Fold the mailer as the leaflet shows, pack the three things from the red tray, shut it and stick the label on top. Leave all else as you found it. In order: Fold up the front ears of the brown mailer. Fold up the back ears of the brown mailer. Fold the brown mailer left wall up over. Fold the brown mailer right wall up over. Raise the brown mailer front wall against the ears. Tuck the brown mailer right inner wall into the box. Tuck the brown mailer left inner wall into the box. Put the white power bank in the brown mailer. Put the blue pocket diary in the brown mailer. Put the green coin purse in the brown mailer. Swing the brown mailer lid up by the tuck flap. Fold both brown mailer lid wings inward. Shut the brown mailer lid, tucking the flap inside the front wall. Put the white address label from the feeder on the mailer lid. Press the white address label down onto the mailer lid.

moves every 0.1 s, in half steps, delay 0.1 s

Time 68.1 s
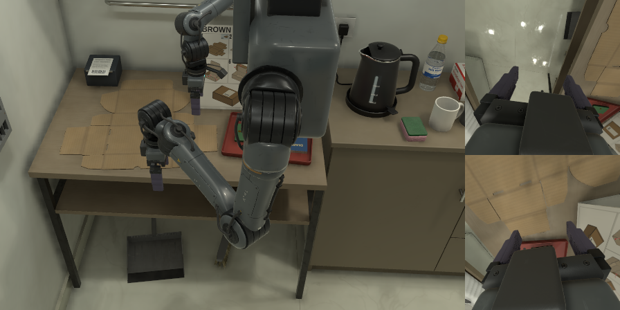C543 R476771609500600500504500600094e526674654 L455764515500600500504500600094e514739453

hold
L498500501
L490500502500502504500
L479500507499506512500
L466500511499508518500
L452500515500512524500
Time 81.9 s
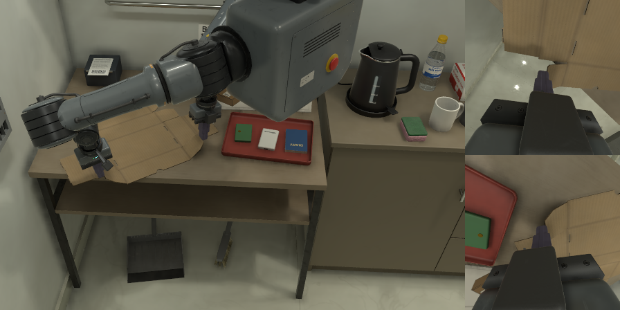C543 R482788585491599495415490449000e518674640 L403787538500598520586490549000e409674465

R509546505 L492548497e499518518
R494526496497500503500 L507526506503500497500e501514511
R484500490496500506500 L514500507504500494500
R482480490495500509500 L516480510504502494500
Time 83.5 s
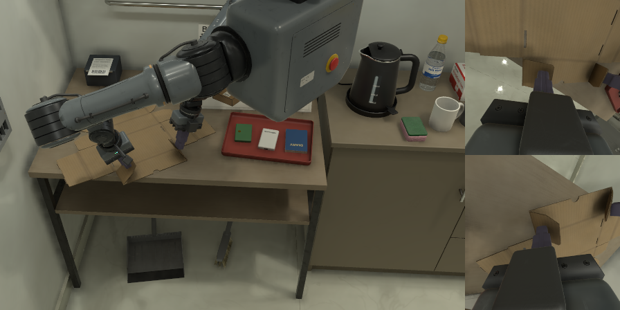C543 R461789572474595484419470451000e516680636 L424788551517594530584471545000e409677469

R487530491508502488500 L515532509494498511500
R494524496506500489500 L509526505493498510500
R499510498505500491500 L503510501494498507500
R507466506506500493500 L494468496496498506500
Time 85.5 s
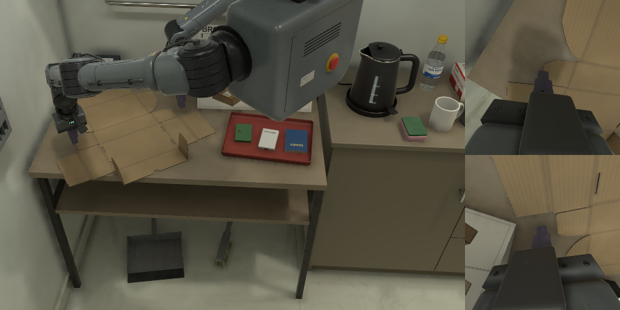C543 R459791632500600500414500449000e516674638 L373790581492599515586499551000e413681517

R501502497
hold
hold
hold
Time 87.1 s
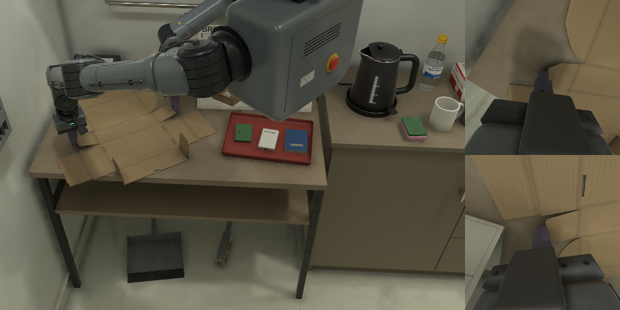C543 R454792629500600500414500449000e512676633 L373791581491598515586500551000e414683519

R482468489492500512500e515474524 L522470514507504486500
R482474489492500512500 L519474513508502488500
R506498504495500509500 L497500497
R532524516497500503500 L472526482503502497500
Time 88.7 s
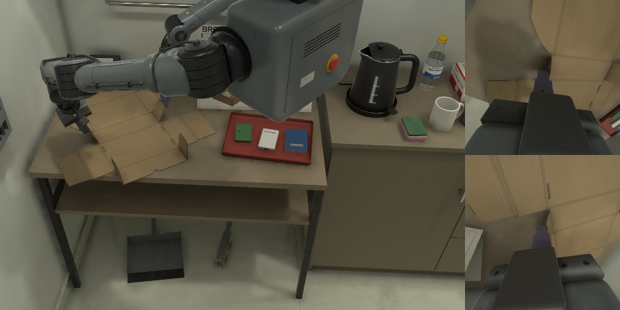C543 R443784623478597487417475450000e519673641 L383783588513595528585475546000e411680515

R458510475493502514500 L546510527509502485500
R460522475497500503500 L545520526502500495500
R460530475502498495500 L539528522496500506500
R467536480508500488500 L533534518492498512500
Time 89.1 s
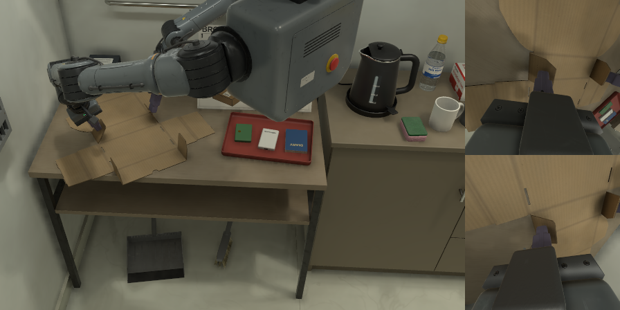C543 R434787617472594483419467452000e516677637 L393786594520593531584467544000e413683516

R478536486509500487500 L524536513493496514500
R487532491508500488500 L515532509492498512500
R494524496507500490500 L509524505493498510500
R499512498506500493500 L503510503495498509500
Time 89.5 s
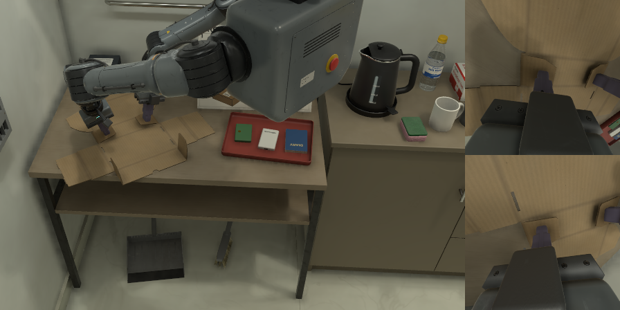C543 R429794615481597488416478450000e506683621 L397793596510596526586478547000e415686520

R507476501506500493500e496488502 L496476495496498506500
R515440504504500494500 L489440490496500506500
R517422508504500494500 L484422483496500506500
R525426502504500494500 L487426477496498506500e472454462
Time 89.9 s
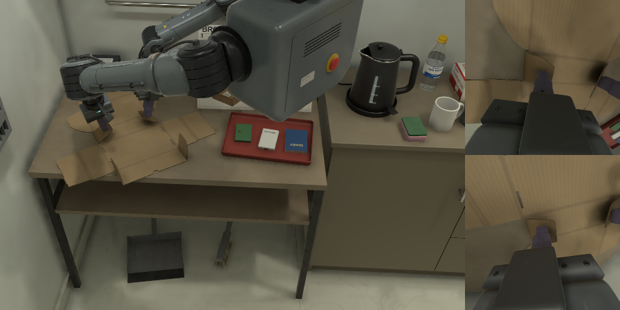C543 R431786615486599492415484449000e505680621 L396785595505597523586485548000e413683518

R545450484505500491500 L493452452496498506500e474462448
R565474468504500489500 L500476428494498507500e476474434
R574486459504500489500 L501488416493498508500
R568490462505500491500 L500492423495498509500
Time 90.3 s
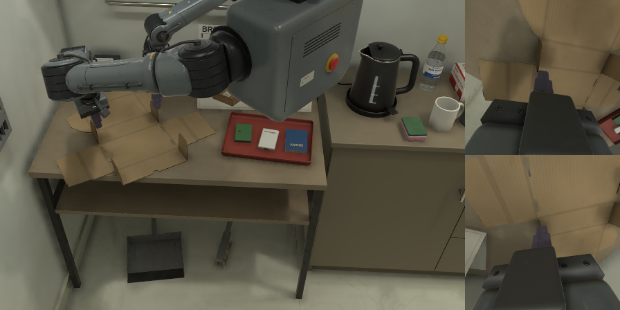C543 R442776611492600495415491449000e509670631 L395776583499598519586491550000e407675506

R539494480 L501496455
R513500494501500497500 L500500487498500501500
L499500503
hold
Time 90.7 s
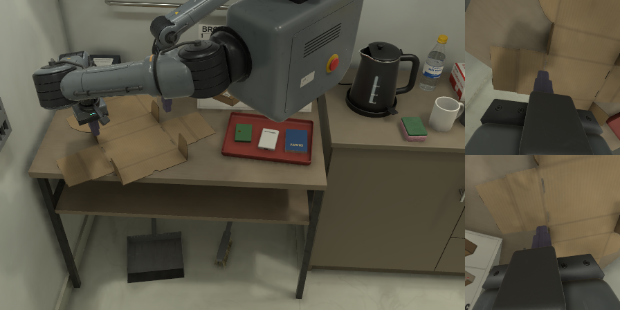C543 R450775607495600497414495448000e511669634 L395775575495598518586495551000e406673497

R500500500 L501500497
R499490498e497486499 L501490497e500488500
R500474500e497470499 L500474500e500472500
R498462501e500462500 L499462503e500462500
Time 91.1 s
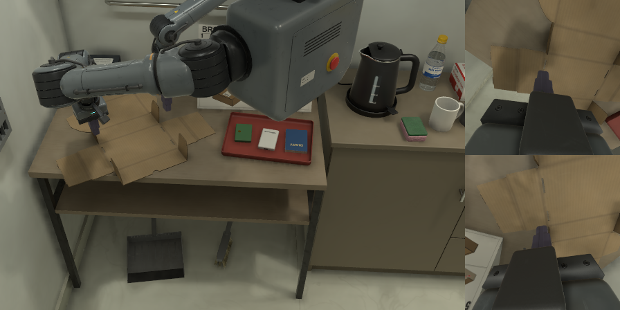C543 R450773607496600497414495448000e511668634 L395773574496598517586495551000e406672497

R498464501e500464500 L499464503e501464502
R500476500e500474500 L500476500e501474502
hold
hold
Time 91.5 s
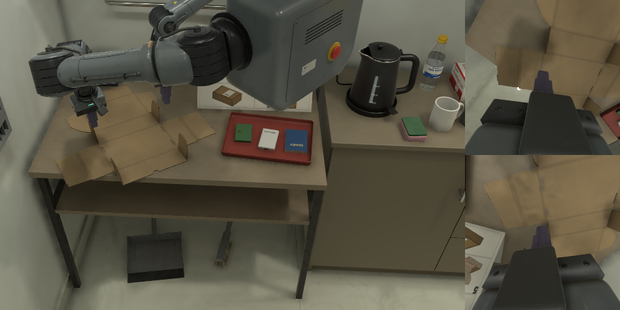C543 R449767607496600497414495448000e511660634 L395766575495598517586495551000e406664497

hold
R500498500
hold
B501499503
B505495513
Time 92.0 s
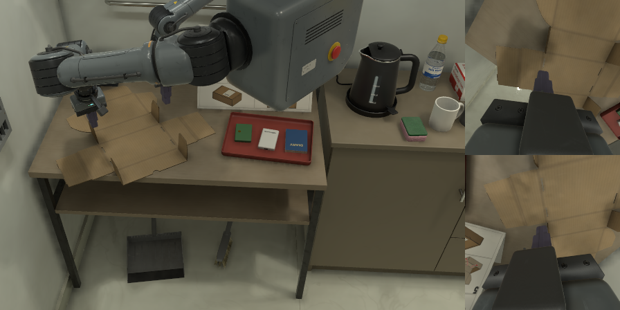C543 R450767607496600497414495448000e511660634 L395766575496598517586495551000e406664497

B510490526
B513489532
B510491525
hold
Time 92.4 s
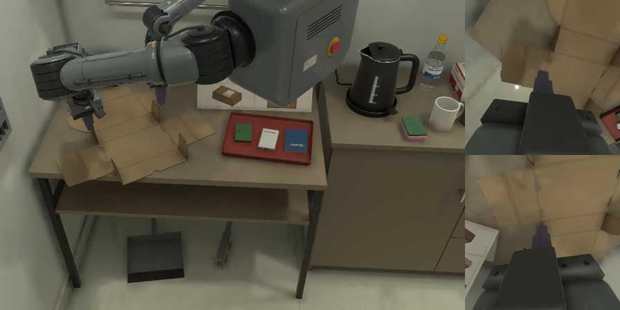C543 R444767606496600497418495443000e504660637 L392766570494598517582495557000e408664493

hold
hold
hold
L498498501
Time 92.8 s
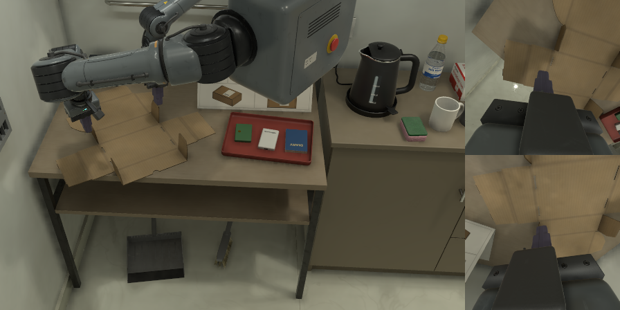C543 R443767605496600497419495441000e502660638 L391766569494598517581495558000e408664492

hold
hold
hold
R506522464502506499500 L478520471492504497500
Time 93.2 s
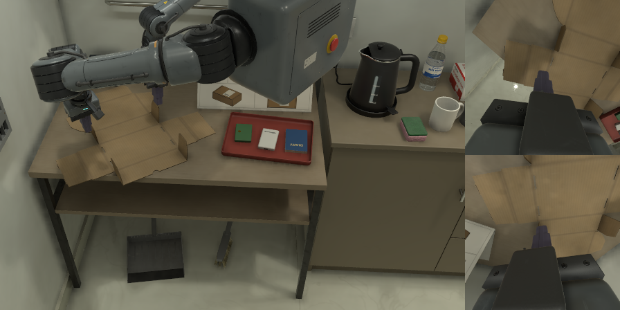C543 R443767605496600497419495441000e502660638 L391766569494598517581495558000e408664492

R513546432501512497500 L456540439482508495500
R511564429501512497500 L448548425480510494500
R509574452502508499500 L448550434482508495500
R505582478 L446552445488506497500
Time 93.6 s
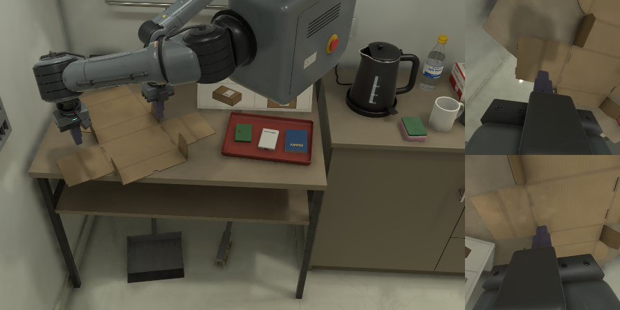C543 R445776594497600498415496447000e499667631 L383773558498600507584498554000e409666495

R502582495 L445556453493504499500
R500562500 L448564460496502500500
R500540500 L455566470
R501528502 L472558487
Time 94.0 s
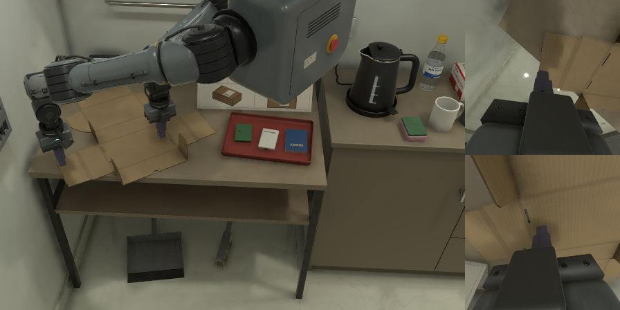C543 R445793591497600498415497448000e498679623 L371786547500600500586500551000e411674502

R501522502 L492546497
R500512500 L506526504
L511508506
L510498508
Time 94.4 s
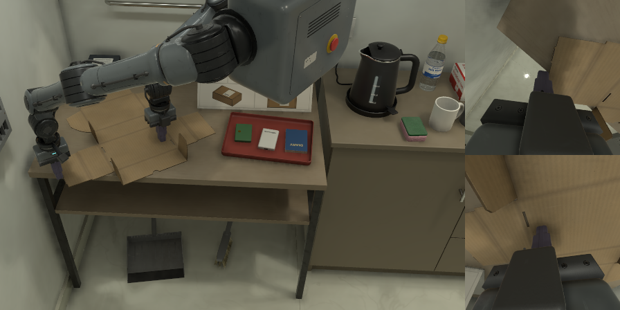C543 R445796592497600498415497448000e498681621 L369796545500600500586500551000e416681509

L512500508
R500512500
hold
L512500508
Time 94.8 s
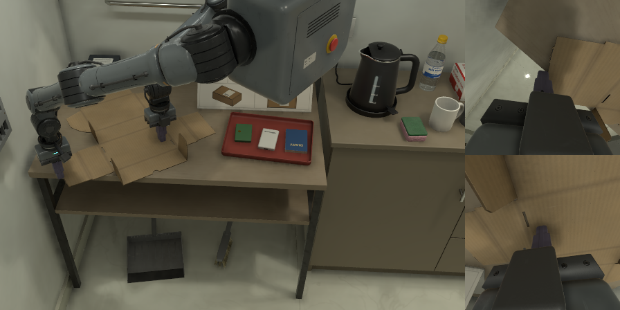C543 R445796592498600499415497448000e498681621 L369796546498600499586502552000e415681508

hold
hold
L511494506e494488496
L511486504
L513476505
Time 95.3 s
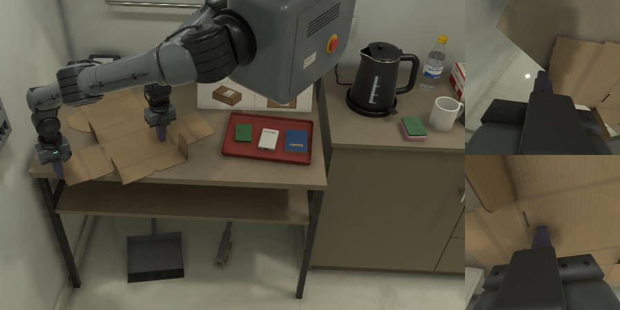C543 R445796592498600499415497448000e498681621 L369795546498600499586502551000e415680508

L517470508503500497500
L521466512505500491500
L526464514508500488500
L533464520510500489500
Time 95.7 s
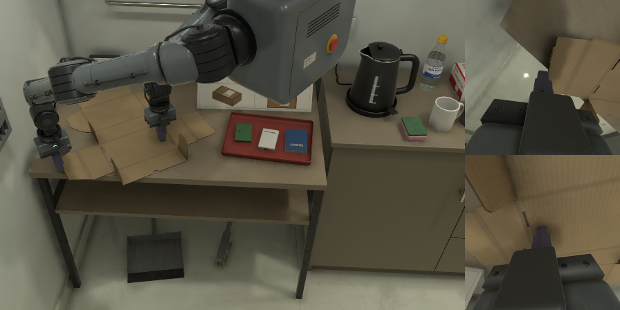C543 R445796592498600499415497448000e498681621 L371788547501600501585499552000e412675503

L531472519510502493500
L496500500507502501500
L462530480503500507500
L467552482502500508500
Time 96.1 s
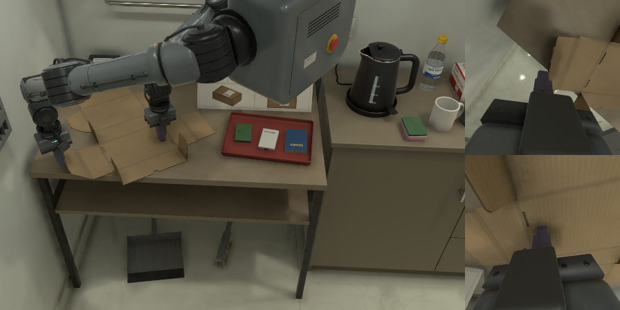C543 R445796592498600499415497448000e498681621 L371785547502600506586495551000e410672498

L488558492498500505500
L503540503500500500500
L508512507506500495500
L512484508511500491500
